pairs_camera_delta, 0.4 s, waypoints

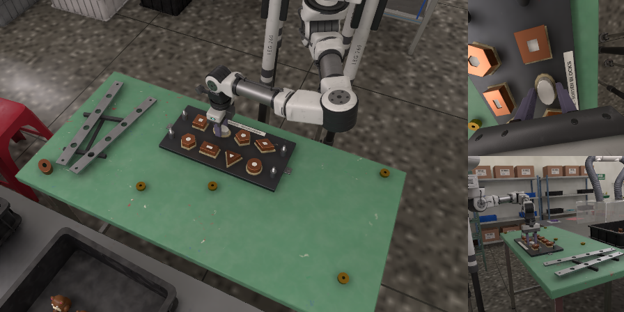R -42 -95 1281, 0 58 81, 42 -74 53, 39. Base. Camera 1023, 0 -58 -81

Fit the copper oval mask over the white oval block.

position x=+0 y=-29 z=-42 | base forward=+0 left=+0 turn_left=+0.0
